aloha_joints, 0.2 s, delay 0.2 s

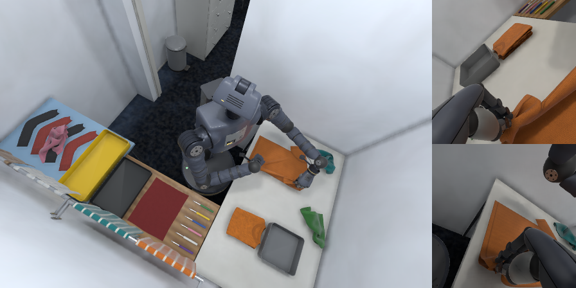R joints 22 2 -68 106 43 -80 -32, 241 160 848, 0 0 -100, -32 95 0, 0, tips 15 40 125, 22 51 126, 4 49 127, -12 47 122, -28 49 109. L joints 15 39 -3 93 71 -85 -54, 496 322 884, 0 0 -100, -47 88 0, 0, tips 15 -43 123, 22 -52 126, 4 -50 126, -12 -47 122, -28 -49 110. Torso joints 749. Base. Camera 368 -381 2085, -27 28 -92, 50 86 12
[0.269, 0.688, -0.055, 1.631, 1.240, -1.475, -0.941, 0.00, 0.015, -0.043, 0.123, 0.022, -0.052, 0.126, 0.004, -0.050, 0.126, -0.012, -0.047, 0.122, -0.028, -0.049, 0.110, 0.389, 0.031, -1.179, 1.851, 0.744, -1.401, -0.553, 0.00, 0.015, 0.040, 0.125, 0.022, 0.051, 0.126, 0.004, 0.049, 0.127, -0.012, 0.047, 0.122, -0.028, 0.049, 0.109, 0.749, 0.000, 0.000, 0.000]

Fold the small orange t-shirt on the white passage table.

[0.346, 0.640, -0.129, 1.596, 1.213, -1.482, -0.950, 0.01, 0.022, -0.085, 0.096, 0.017, -0.022, 0.110, 0.005, -0.035, 0.117, -0.012, -0.047, 0.122, -0.028, -0.049, 0.110, 0.377, 0.071, -1.153, 1.889, 0.730, -1.395, -0.524, 0.00, 0.022, 0.086, 0.095, 0.018, 0.024, 0.111, 0.005, 0.034, 0.118, -0.012, 0.047, 0.122, -0.028, 0.049, 0.109, 0.749, 0.000, 0.000, 0.060]
